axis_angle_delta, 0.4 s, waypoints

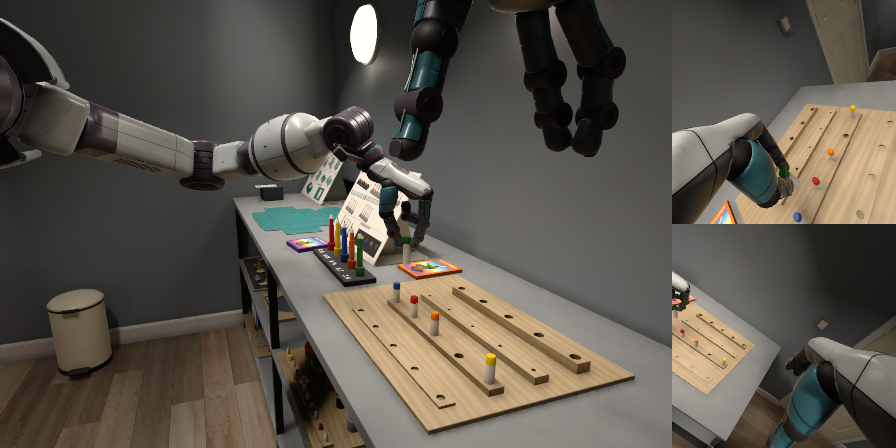R 546 -408 406, 0 0 -100, 100 0 0, 119, tips 21 -14 152, 30 130 154, 6 130 155. L 766 69 180, 4 -1 -100, -83 56 -4, 2, tips 21 -41 153, 24 -71 155, 9 -56 78. Base. Camera 323 -657 415, 36 90 -23, 93 -37 -2

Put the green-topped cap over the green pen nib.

right position: 0.0 0.0 0.0; rotation: -0.90 0.42 -0.08 0.1
left position: 0.5 16.8 3.0; rotation: 0.38 0.92 0.08 0.3; gripper: 0.0; thumb: 0.1 -1.3 -0.4; index: 0.2 1.3 -0.4; middle: 0.0 0.0 0.0
base: 0.0 0.0 0.0
